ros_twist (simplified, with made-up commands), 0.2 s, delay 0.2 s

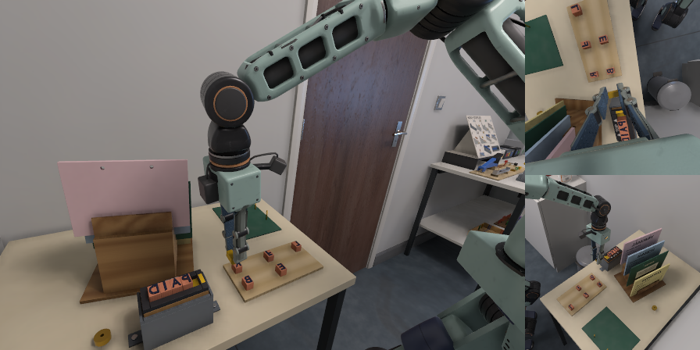R 571 10 136, -4 -16 -99, -67 74 -9, 23. Base. Camera 480 392 433, 12 -93 -35, -99 -15 7

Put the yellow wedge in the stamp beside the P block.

twist: {linear: {x: 0.103, y: 0.094, z: 0.000}, angular: {x: -0.05, y: -0.05, z: -0.07}}
gripper: {position: 0.000}
cmd_vel: {linear: {x: 0.000, y: 0.000}, angular: {z: 0.00}}
